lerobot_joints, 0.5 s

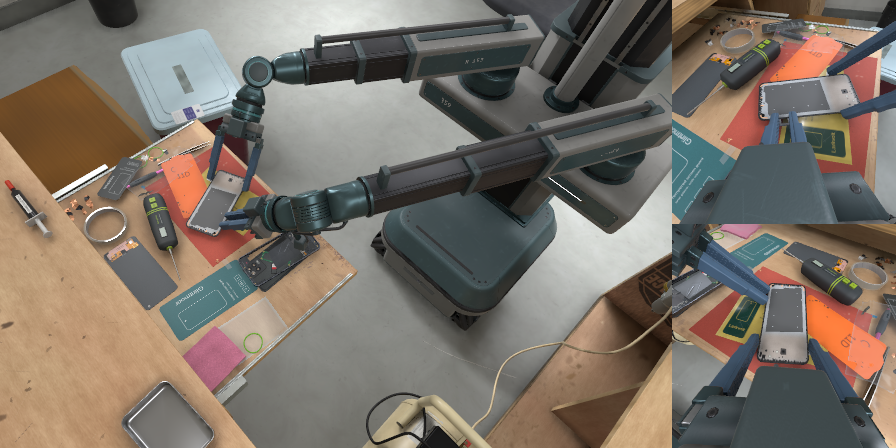R joints 30 92 92 44 -65 -66, 719 -383 737, 68 34 -65, 44 -90 -1, 73. L joints -25 143 178 37 -54 -52, 784 -300 738, 33 -69 -64, -90 -43 -1, 14. Torso joints 403. Camera 1002 151 1567, -40 -31 -87, -71 70 8
{"right_j1.pos": 30.0, "right_j2.pos": 91.6, "right_j3.pos": 91.6, "right_j4.pos": 44.3, "right_j5.pos": -64.9, "right_j6.pos": -66.1, "right_grip.pos": 91, "left_j1.pos": -25.0, "left_j2.pos": 143.3, "left_j3.pos": 178.2, "left_j4.pos": 36.9, "left_j5.pos": -53.6, "left_j6.pos": -52.4, "left_grip.pos": 17, "t1.pos": 403.1}

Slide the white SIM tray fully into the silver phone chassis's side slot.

{"right_j1.pos": 30.1, "right_j2.pos": 91.6, "right_j3.pos": 91.6, "right_j4.pos": 44.4, "right_j5.pos": -64.9, "right_j6.pos": -66.1, "right_grip.pos": 79, "left_j1.pos": -25.0, "left_j2.pos": 143.5, "left_j3.pos": 178.4, "left_j4.pos": 37.0, "left_j5.pos": -53.6, "left_j6.pos": -52.4, "left_grip.pos": 37, "t1.pos": 403.1}
